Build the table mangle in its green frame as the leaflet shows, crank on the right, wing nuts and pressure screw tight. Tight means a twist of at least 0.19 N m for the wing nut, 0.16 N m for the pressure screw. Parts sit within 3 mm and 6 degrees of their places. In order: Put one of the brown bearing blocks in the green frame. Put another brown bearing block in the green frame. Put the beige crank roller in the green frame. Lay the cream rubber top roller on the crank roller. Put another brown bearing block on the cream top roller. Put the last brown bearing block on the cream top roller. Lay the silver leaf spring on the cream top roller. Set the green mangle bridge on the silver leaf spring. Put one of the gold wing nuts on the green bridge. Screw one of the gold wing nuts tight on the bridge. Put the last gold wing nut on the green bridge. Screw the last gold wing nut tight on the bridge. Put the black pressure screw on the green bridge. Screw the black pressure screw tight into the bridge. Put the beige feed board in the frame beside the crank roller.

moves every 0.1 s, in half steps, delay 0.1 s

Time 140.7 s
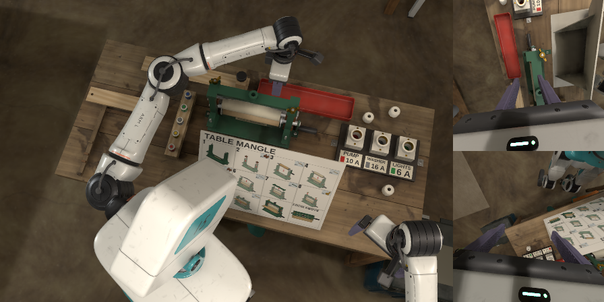C571 R586769280500600500429500570128e584730211 L533790404500600501479501402050e462736382

L457538558500464500500
L458542556500464500500
L460546553500464500500
L464552551500464500500
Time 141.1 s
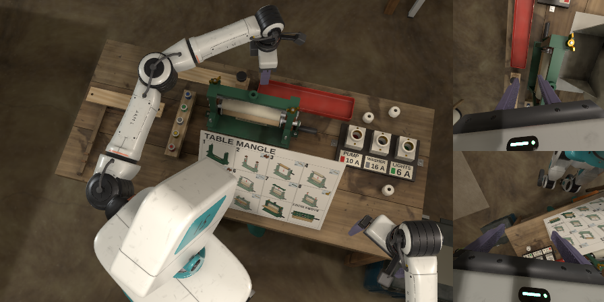C571 R586769280500600500429500570128e584730211 L524798417500600501507501400050e455740386

L465556549500464500500
L467558546500464500500
L470562542500464500500
L472566539500464500500
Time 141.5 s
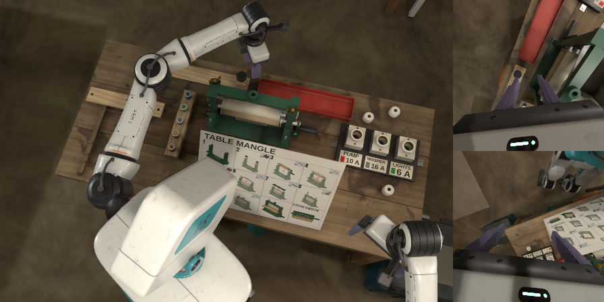C571 R586769280500600500429500570128e584730211 L516810427500600500535500406050e451746389

L474570536500466500500
L477570531501470498500
L485556523501478498500
L491540513502486501500
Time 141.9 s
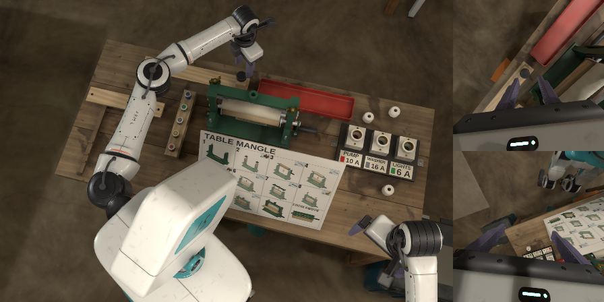C571 R586769280500600500429500570128e584730211 L510826435500600500558500418050e450754390

L497532505502494501500
L498526503
L498514503
hold
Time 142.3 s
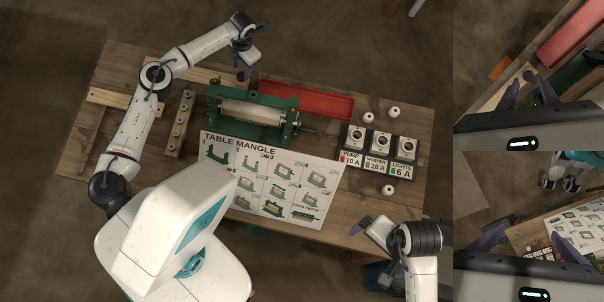C571 R586769280500600500429500570128e584730211 L508833437500600500563500422050e451758389

hold
L500516500
L502532501498498499500
L502540501
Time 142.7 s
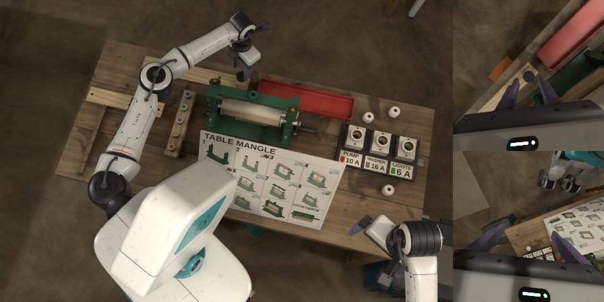C571 R586769280500600500429500570128e584730211 L508835438500600500563500422050e451758389

L502538501
L500532500
L500522500
L500512500
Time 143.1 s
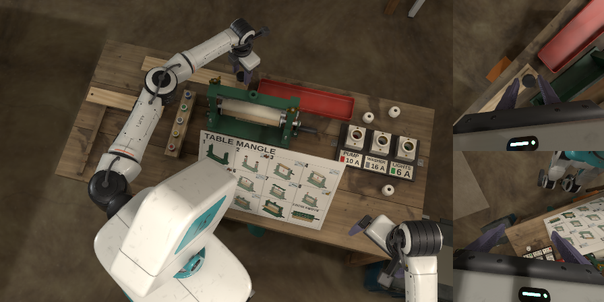C571 R586769280500600500429500570128e584730211 L509843438500600499564499423050e454763388

hold
hold
L500500500502500501460
L500500500502500501460
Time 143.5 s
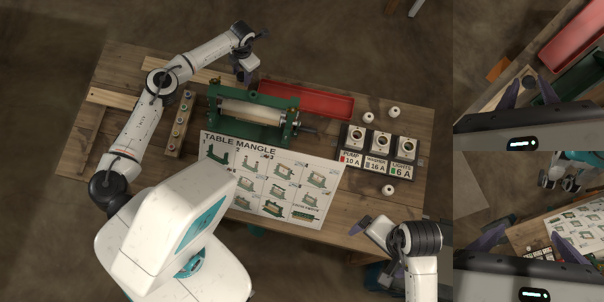C571 R586769280500600500429500570128e584730211 L509845438500600500564500423050e454764388

L500498500500500500460
hold
hold
L500500500500500500462
